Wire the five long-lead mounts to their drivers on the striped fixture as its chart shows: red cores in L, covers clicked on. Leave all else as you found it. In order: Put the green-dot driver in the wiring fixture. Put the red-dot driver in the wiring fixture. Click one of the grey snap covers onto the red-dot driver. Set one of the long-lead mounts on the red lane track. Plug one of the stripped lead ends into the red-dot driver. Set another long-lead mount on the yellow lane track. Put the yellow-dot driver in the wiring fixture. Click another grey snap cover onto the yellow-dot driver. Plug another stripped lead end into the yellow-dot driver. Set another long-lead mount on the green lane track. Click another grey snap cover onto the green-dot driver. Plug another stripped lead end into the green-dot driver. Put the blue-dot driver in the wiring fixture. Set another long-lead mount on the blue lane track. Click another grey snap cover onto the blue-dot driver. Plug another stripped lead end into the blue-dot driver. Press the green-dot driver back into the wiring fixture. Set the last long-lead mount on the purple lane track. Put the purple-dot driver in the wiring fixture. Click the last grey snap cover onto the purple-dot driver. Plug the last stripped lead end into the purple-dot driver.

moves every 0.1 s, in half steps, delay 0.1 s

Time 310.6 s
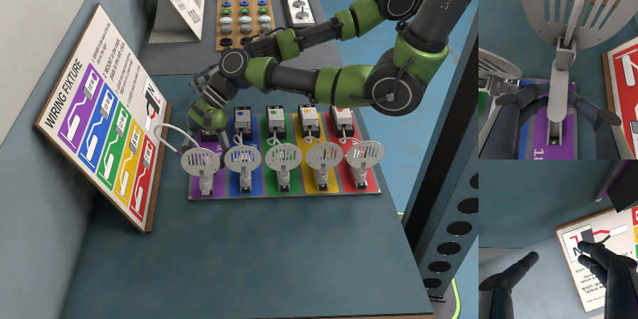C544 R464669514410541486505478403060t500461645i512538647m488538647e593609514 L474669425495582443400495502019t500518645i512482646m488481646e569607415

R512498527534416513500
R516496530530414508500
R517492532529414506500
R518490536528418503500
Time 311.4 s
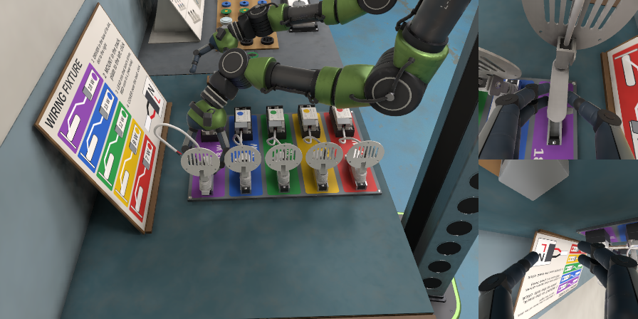C544 R469667524451552430584508447060t500461645i512538647m488538647e586608521 L474669425495582443400495502019t500518645i512482646m488481646e569607415

R527504560534444454500
R526504563532454450500
R525502559531464453500
R518498545523476463500
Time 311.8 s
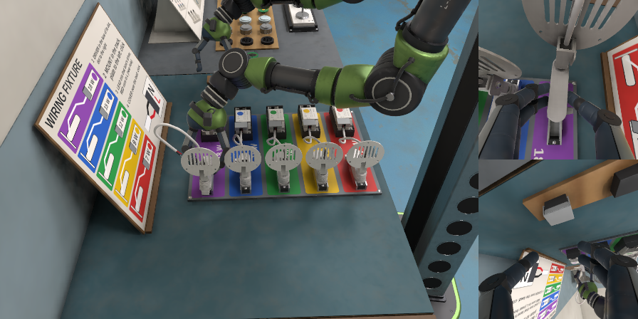C544 R474669534488572432597492475060t500461645i512538647m488538647e573604529 L474669425495582443400495502019t500518645i512482646m488481646e569607415

R512496527516486477500
R508496512
hold
R502496499501498497500
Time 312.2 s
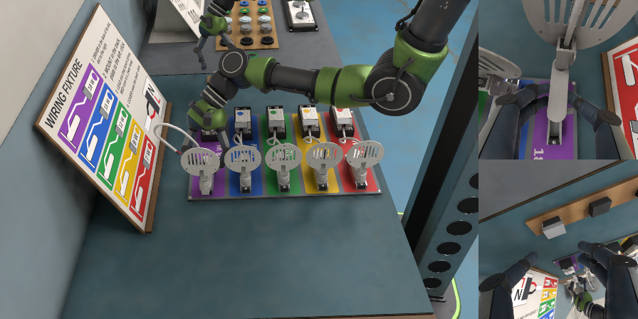C544 R476669539504579438597481482060t500461645i512538647m488538647e566601533 L474669425495582443400495502019t500518645i512482646m488481646e569607415

hold
hold
hold
hold
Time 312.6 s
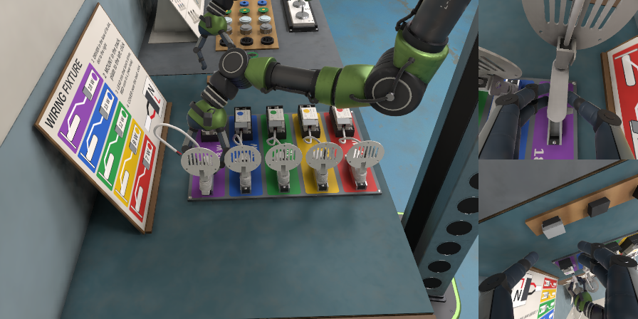C544 R476669539505579438597480483060t500461645i512538647m488538647e565600533 L474669425495582443400495502019t500518645i512482646m488481646e569607415

R502498499
hold
R502500499 L503498501
R503504501 L501500506
R503514503 L499502518499498498500
R505526506 L498506534499496498500
R505536506 L497510543499494498500
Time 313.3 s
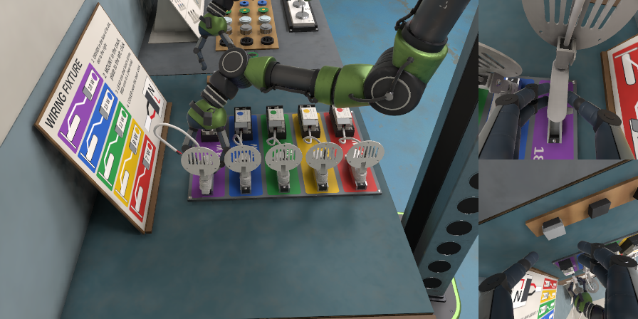C544 R476670539505579438597480483060t500461645i512538647m488538647e565600533 L474669426495582443400495502019t500518645i512482646m488481646e568607416

R503540507 L498514545500494500500
R502532505 L500518533
R503520503 L502522519500496500500
R504510500 L501524508
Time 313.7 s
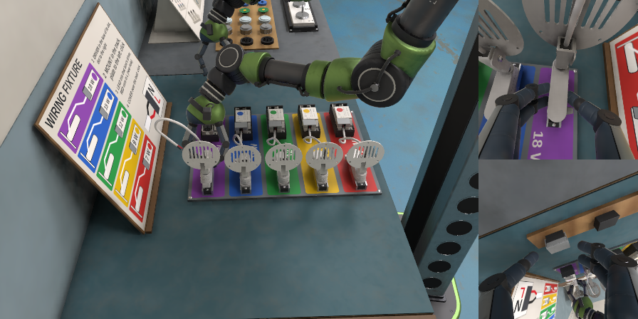C544 R476676541505578438597480483060t500461645i512538647m488538647e563599535 L474672433497581442400496499019t500518645i512482646m488481646e564606420

L503526501
L502526499
L503528497
L502526495i500524489
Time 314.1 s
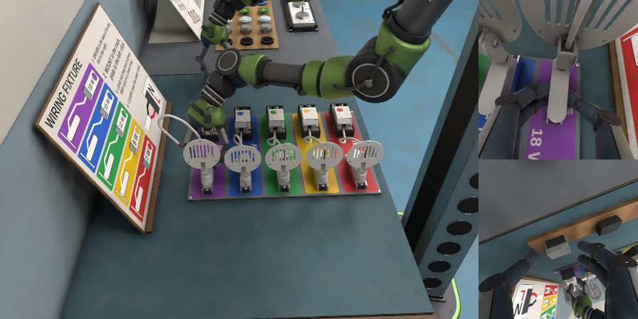C544 R477678541505578438597480483060t500461645i512538647m488538647e562598535 L474675435498581442400496498019t500518645i512482645m488481646e561605422

hold
L501516497t500469483i500522491m500523491
L501508497
L503502497
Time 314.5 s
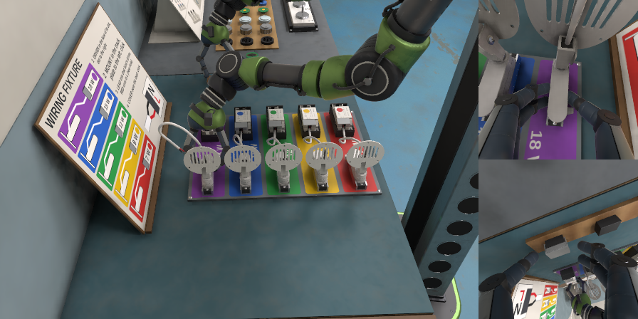C544 R477678541505579438597480483060t500461645i512538647m488538647e562598535 L474677434498581442400496498019t500518645i512482645m488481645e561604422

L503500497
hold
L503500497
hold
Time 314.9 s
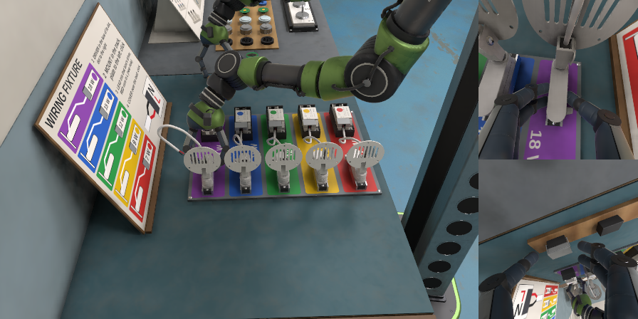C544 R476678541505579438597480483060t500461645i512538647m488538647e562598535 L474676434498581442400496498019t500517645i512481646m488480646e561605422

hold
L504500498
hold
hold
hold
